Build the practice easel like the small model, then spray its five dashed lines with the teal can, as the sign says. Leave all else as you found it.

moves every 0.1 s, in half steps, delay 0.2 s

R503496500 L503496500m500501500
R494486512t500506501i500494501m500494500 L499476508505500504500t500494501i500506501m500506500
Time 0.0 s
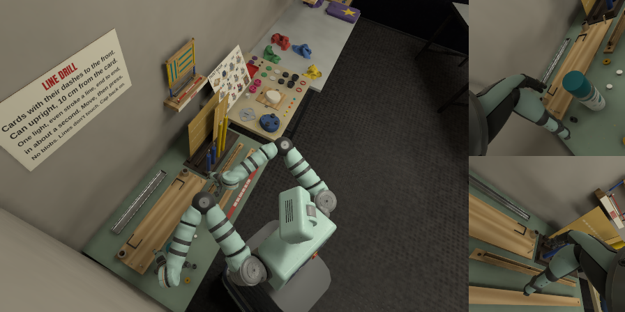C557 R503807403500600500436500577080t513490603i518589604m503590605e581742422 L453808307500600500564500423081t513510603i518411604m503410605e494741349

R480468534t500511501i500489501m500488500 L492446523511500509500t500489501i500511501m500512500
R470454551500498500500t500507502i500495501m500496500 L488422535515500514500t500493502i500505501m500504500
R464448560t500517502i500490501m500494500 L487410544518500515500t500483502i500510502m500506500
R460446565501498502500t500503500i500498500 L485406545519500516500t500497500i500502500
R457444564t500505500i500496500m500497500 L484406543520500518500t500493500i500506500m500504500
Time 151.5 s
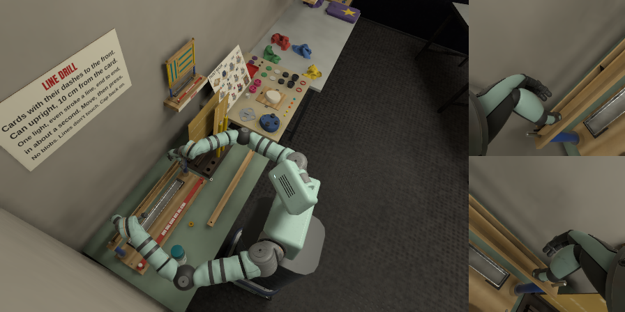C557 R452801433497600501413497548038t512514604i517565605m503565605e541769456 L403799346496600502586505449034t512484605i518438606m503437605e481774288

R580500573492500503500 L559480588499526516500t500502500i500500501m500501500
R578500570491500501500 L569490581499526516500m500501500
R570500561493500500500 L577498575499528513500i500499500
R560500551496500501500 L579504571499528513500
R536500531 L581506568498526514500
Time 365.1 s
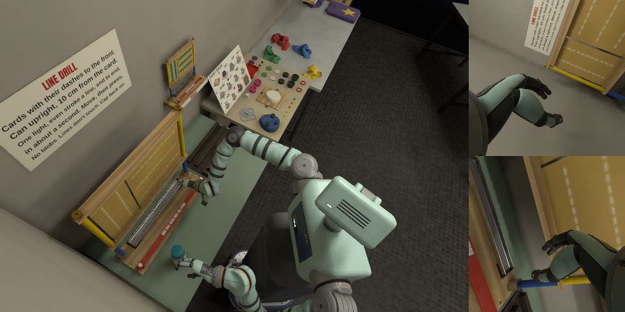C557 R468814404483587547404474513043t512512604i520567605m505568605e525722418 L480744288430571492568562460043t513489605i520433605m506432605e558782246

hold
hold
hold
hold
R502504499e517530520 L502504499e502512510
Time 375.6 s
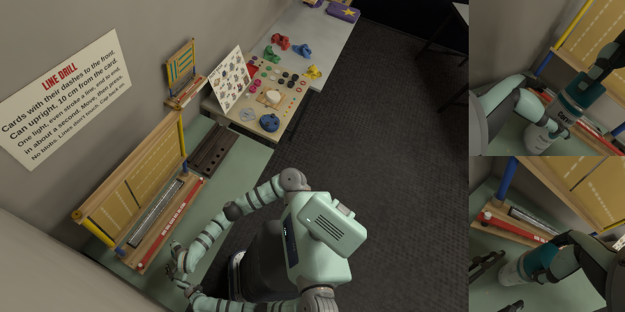C557 R464824321500600500446500584050t513510605i518572606m504573605e526782358 L466840310488510599599500512081t512510603i518411604m504411606e562813258

R503496500500446500500t503533491
R504496502500428500500
R504496502500422500500e484490589
R504498502499420498500
R504498502499420498500
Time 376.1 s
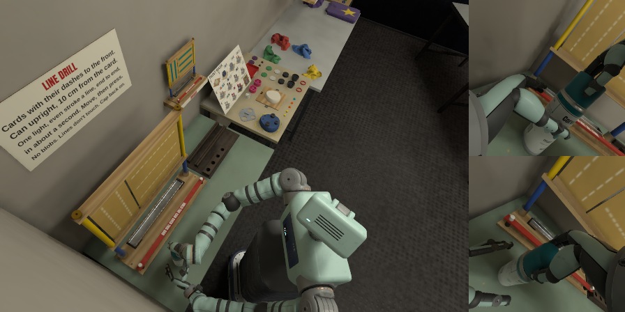C557 R464824320500600501413500550050t514510605i517572606m503572605e525785370 L466840310488510599599500512081t512510603i518411604m504411606e562813258

R501496502498420501500
R501496502497420500500t499533491
R503496500499420498500
R503498500500420500500e495470545
R501498502498420501500
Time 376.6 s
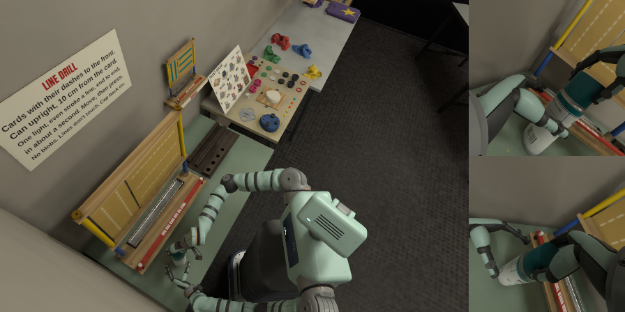C557 R465824321500600501405500470050t514510605i517572605m503572605e522778394 L466840310488510599599500512081t512510603i518411604m504411606e562812258

R502496503499420498500
R501496502499420498500 L502498503
R498498501497420500500 L499500520
R500496503499420498500 L497500541
R501496502500420500500 L495500552e482490527
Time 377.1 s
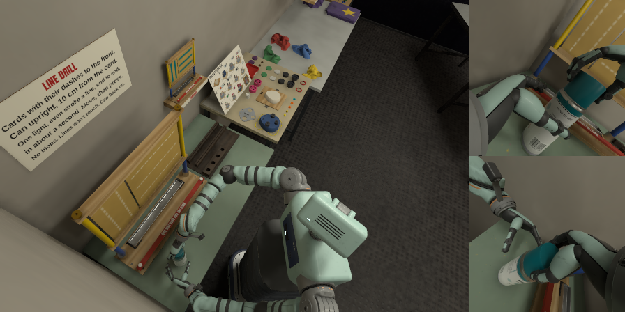C557 R465824321500600501445501416050t513510605i517572605m503572605e521772399 L466840311488510599599500512081t512510603i518411604m504411606e562812259

R503498500500422500500 L496502554e479488522
R503496498500436500500 L498502546e478488518
R503496498500454500500 L499500537e480488517
R503496500500476500500 L500498527e483490514
L501498519t500493501m500503500e486492512
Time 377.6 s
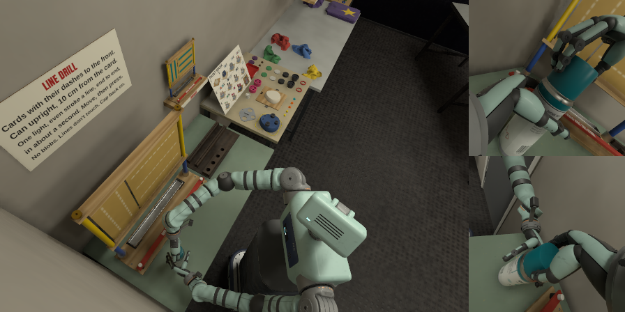C557 R465824321500600500509500400050t513510605i517572605m503572605e518771389 L464841324489510599599500512081t512510603i518411604m504411606e558810265

L502498513t500491501m500505500
L503496508t500497501
Lm500504500
Rt500534491i501479497m501488498 Lt500502500m500504499
Lm500504500
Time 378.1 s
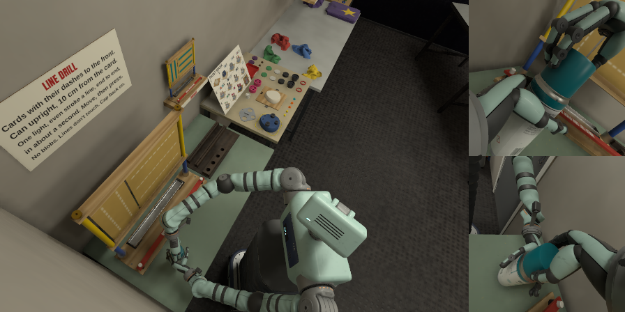C557 R465824322500600500516500401050t513509605i517572606m503572605e517770386 L464841327488510599599500512080t512506604i518410604m504415606e555808267

Lm500505500
Lm500505501
Lm500505500
Lm500505500
Lm500504500
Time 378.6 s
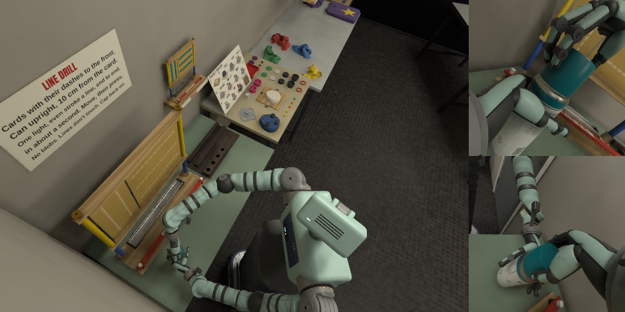C557 R465824322500600500516500401050t512509605i519571606m504572606e517770386 L464841327488510599599500512079t513507604i518409604m504422606e555808267

Lm500505500
Lm500505500
Lm500505500
Lm500505500
Lm500505500
Rt502534491i498480497 Lm500505500
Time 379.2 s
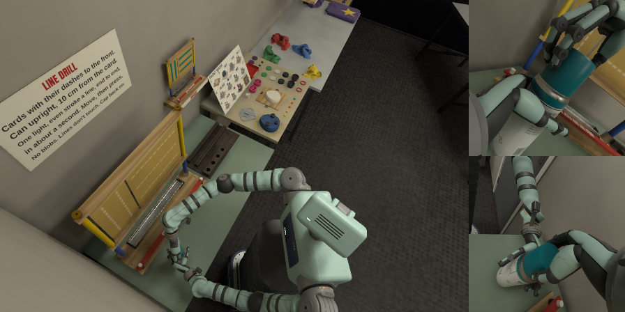C557 R465824322500600500516500401050t512509605i519571606m504572606e517770386 L464841327488510599599500512075t513507604i518409604m504429606e555808267

Lm500505500
Lm500505500
Lm500506500
Lt500486503i500509503m500503499
Lt501472502i499517504m500506497
Lt501461499i499524504m500510496
